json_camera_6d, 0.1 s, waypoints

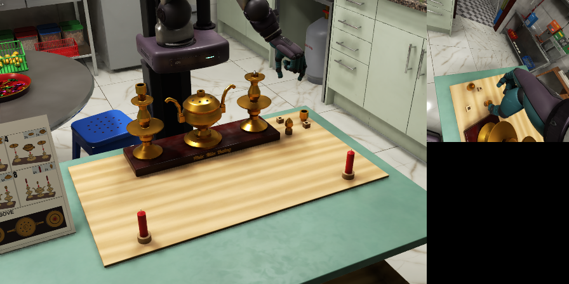R 246 -213 1587, 2 86 50, 92 18 -35, 31, tips 15 15 124, 15 78 125, 6 44 74, -10 40 66, -22 39 60. Base. Camera 809, -3 -86 -50
{"arm": {"position": [0.246, -0.213, 1.587], "rotation": [0.396, -0.470, 0.789, 0.918, 0.180, -0.353], "gripper": 0.031, "thumb": [0.015, 0.015, 0.124], "index": [0.015, 0.078, 0.125], "middle": [0.006, 0.044, 0.074], "ring": [-0.010, 0.040, 0.066], "little": [-0.022, 0.039, 0.060]}, "base": [0.000, 0.000, 0.000]}

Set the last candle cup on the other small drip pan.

{"arm": {"position": [0.290, -0.161, 1.640], "rotation": [0.389, -0.469, 0.792, 0.921, 0.176, -0.348], "gripper": 0.030, "thumb": [0.015, 0.015, 0.124], "index": [0.015, 0.078, 0.125], "middle": [0.007, 0.044, 0.074], "ring": [-0.010, 0.040, 0.066], "little": [-0.021, 0.039, 0.060]}, "base": [0.000, 0.000, 0.000]}
